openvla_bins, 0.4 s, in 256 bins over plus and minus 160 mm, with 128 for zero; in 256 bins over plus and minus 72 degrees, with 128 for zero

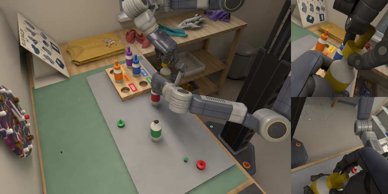R 80 -136 771, 3 70 72, 89 31 -34, 24, tips 15 26 124, 24 66 126, 6 64 125, -10 43 56, -22 42 50. L 89 -87 853, 36 -25 90, 91 31 -28, 18, tips 15 -28 124, 23 -59 125, 7 -62 125, -10 -43 56, -22 -42 51. Base. Camera 731, -1 -70 -71

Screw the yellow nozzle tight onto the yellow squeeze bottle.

129 134 132 127 99 98 23 128 128 128 128 128 128 128 128 128 128 128 128 128 128 128 130 130 127 129 147 146 9 129 127 128 128 128 128 128 128 128 128 128 128 128 128 128 128 128 128
